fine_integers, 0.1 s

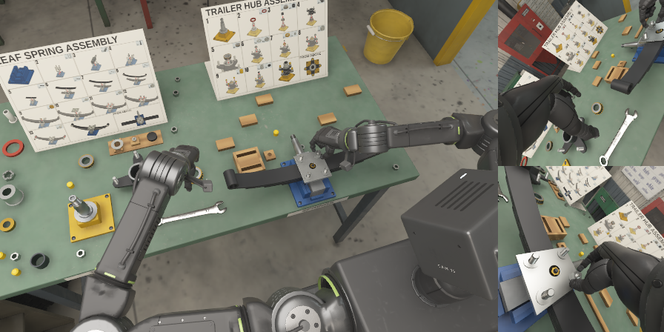R 480 -53 113, 5 4 -100, 86 51 7, 10, tips 14 24 105, 12 56 106, 6 38 61, -8 35 55, -18 34 50. L 452 310 233, 0 0 -100, -90 43 0, 45, tips 13 0 104, 13 -79 106, 6 -37 62, -8 -34 55, -18 -33 50. Base. Camera 41 323 988, 45 -17 -88, -30 -95 3
47998,-5334,11296,15322,27087,956,998,1364,2411,10495,1238,5586,10566,572,3753,6138,-800,3529,5522,-1756,3354,4984,45221,31019,23345,16788,-26491,14,4504,1282,0,10441,1270,-7874,10553,561,-3653,6200,-797,-3358,5511,-1768,-3319,4969,0,0,0

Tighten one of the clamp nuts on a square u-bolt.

48004,-5328,11291,15327,27087,954,1028,364,2512,10495,2138,5486,10566,571,3749,6053,-802,3534,5536,-1738,3353,4987,45233,31029,23335,16789,-26492,12,4476,1278,-7,10442,1274,-7890,10551,561,-3638,6128,-810,-3364,5438,-1751,-3320,4976,-3,7,-1
